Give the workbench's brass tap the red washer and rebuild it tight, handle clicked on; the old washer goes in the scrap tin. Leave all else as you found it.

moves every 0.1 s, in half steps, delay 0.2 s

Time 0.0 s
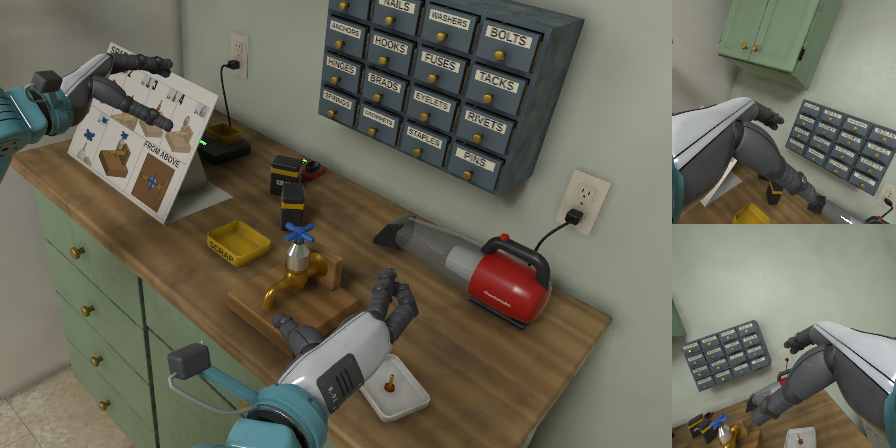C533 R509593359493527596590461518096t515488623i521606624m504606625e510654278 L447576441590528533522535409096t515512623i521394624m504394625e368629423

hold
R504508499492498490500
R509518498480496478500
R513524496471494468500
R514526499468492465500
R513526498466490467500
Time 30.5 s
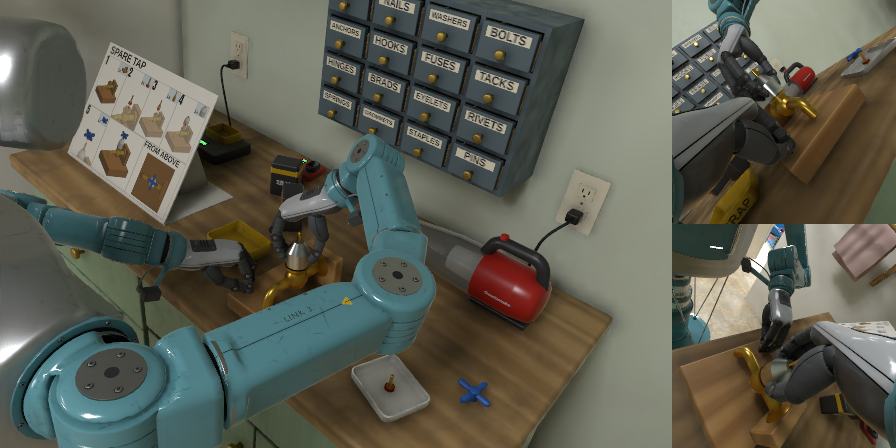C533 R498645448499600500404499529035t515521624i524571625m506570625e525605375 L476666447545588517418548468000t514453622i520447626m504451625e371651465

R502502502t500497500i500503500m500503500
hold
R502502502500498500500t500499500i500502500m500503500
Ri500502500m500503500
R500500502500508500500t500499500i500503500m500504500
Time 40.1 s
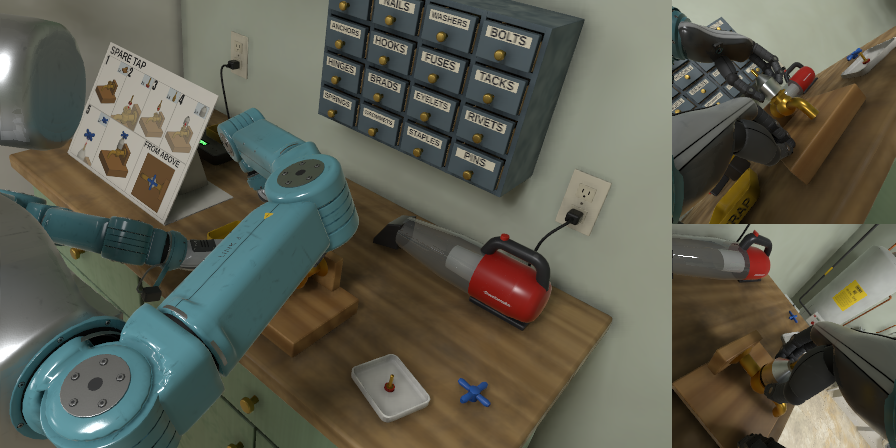C533 R499645448500600500588500453034t515521624i524570625m507570625e502586393 L476666447545588517418548468000t514453622i520447626m504451625e370651465

Rt501518496i499491498m499491497
Rt501517496i499490498m499490497
Ri499489498
Rm500490497
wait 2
R500500502500458500500e512466480
R500500502500416500500
R500500502498396502500
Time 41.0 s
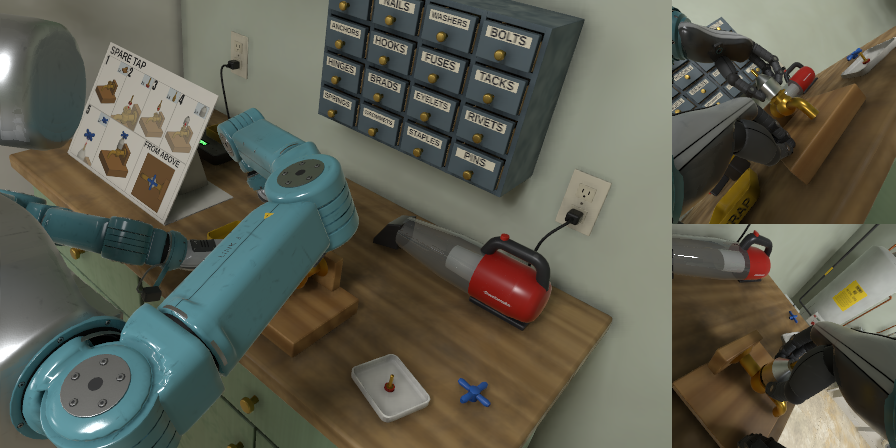C533 R498645448500600500593500463032t515522624i524569626m506569625e503584392 L476666447545588517418548468000t514453622i520447626m504451625e371651465

R500500502498396502500
R500500502500396500500
R500500502502396502500e564494429
R500500502500396502500
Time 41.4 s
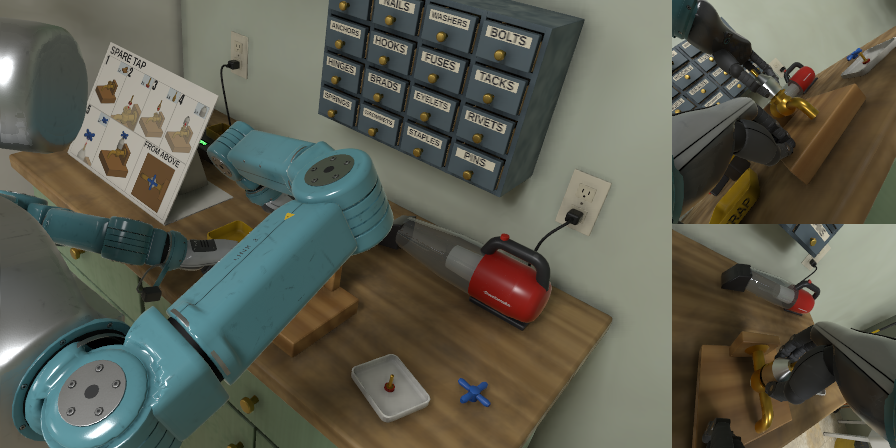C533 R498645448501600500593499537032t515522624i524568626m506569625e515579380 L476666447545588517418548468000t514453622i520447626m504451625e371652465

R500502500500398502500
R502502500500398502500
R502502500500398502500e540522440
R502500500500404500500
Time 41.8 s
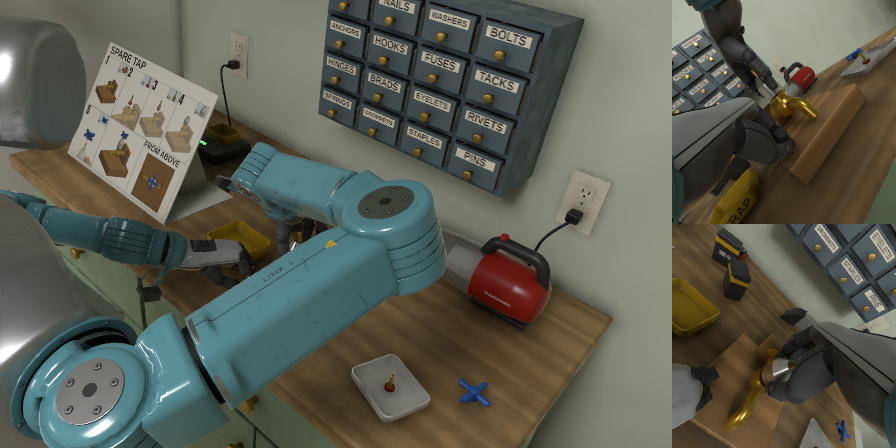C533 R498645448500600500550500587032t515522624i524568626m506569625e527582365 L476666447545588517418548468000t514453622i520447626m504451625e370651465

R502500500500412500500
R502500502500416502500
R502500502498418502500e511562506
R502500502500416500500e506586520
